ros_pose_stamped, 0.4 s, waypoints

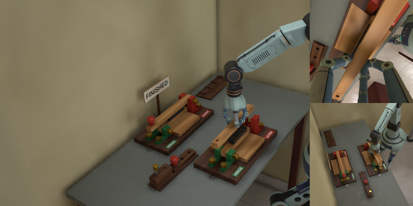R 355 12 172, -6 3 -100, -82 57 7, 19, tips 0 -29 146, 7 10 141, -4 10 141. Base. Camera 517 1391 1150, 11 -85 -52, -99 -7 -9
pose: {position: {x: 0.3553, y: 0.0119, z: 0.1716}, orientation: {x: 0.465, y: -0.885, z: -0.027, w: 0.019}}
gripper: {position: 0.0191}
thumb: {thumb_x: 0.0000, thumb_y: -0.0293, thumb_z: 0.1464}
index: {index_x: 0.0068, index_y: 0.0101, index_z: 0.1409}
middle: {middle_x: -0.0044, middle_y: 0.0103, middle_z: 0.1414}
base: {forward: 0.0000, left: 0.0000, turn_left: 0.000}

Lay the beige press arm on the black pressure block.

pose: {position: {x: 0.3553, y: 0.0119, z: 0.1696}, orientation: {x: 0.462, y: -0.886, z: -0.027, w: 0.018}}
gripper: {position: 0.0050}
thumb: {thumb_x: 0.0000, thumb_y: 0.0052, thumb_z: 0.1283}
index: {index_x: -0.0021, index_y: -0.0131, index_z: 0.1279}
middle: {middle_x: 0.0034, middle_y: -0.0159, middle_z: 0.1275}
base: {forward: -0.0001, left: 0.0004, turn_left: 0.000}
